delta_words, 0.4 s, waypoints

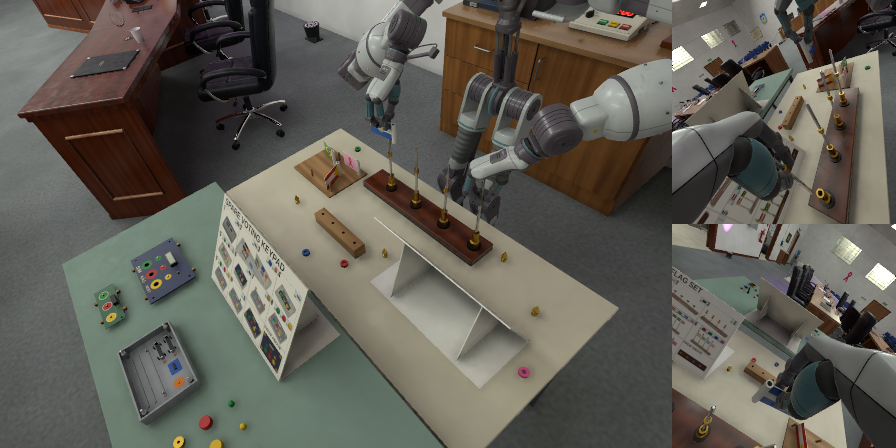R 52 663 1007, -1 100 0, -78 -1 -63, 0, tips 21 50 153, 34 67 155, 9 69 154. L 286 761 752, -1 100 0, 99 1 -14, 3, tips 22 -46 153, 34 -71 155, 9 -68 154. Base. Camera 1017, -10 73 68, 99 14 0

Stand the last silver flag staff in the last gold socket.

R right 55 up 22 near 8 cw 2t501511496i499495498m500495498 L right 3 down 5 near 1 tipaway 0 close 3t501492498i499506498m500501500 B500500500
